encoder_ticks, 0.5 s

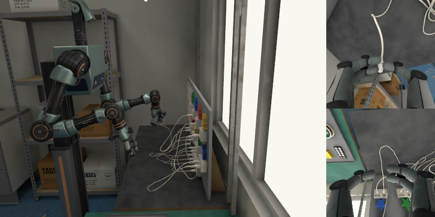R joints -30 13 138 7 -85 -81, 334 -262 219, 37 0 -93, 0 100 0, 22, tips 0 -20 129, 12 19 131, -12 19 131. L joints 1 -1 104 -20 -103 50, 425 303 168, 2 31 -95, -58 -77 -26, 4, tips 0 12 130, 12 -7 130, -12 -11 131. Torso joints 888. Base. Camera 495 -1320 740, -1 96 -27, 100 0 -3
1703,2192,3622,2133,1076,1130,22,0,-20,129,12,19,131,-12,19,131,2064,2033,3228,1823,873,2614,4,0,12,130,12,-7,130,-12,-11,131,888,0,0,2048

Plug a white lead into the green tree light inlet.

1703,2192,3622,2133,1077,1130,22,0,-20,129,12,19,130,-12,19,131,2031,2025,3328,1826,994,2168,0,0,-3,120,12,5,123,-12,3,123,888,0,0,2048
